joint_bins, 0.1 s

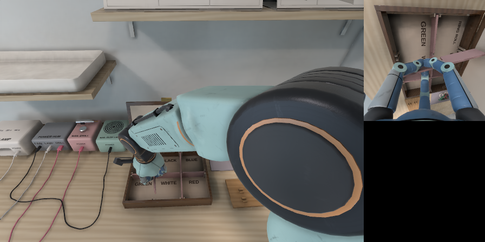R joints -34 17 103 -21 42 83, 432 252 868, 21 -3 -98, 80 -58 18, 0, tips 0 -7 146, 6 1 144, -9 7 146. Torso joints 146. Base. Head -8 40. Camera 68 198 1407, 76 -11 -64, -14 -99 0

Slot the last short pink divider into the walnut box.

129 128 129 130 127 128 22 128 128 128 128 128 128 128 128 127 128 128 128 128 128 128
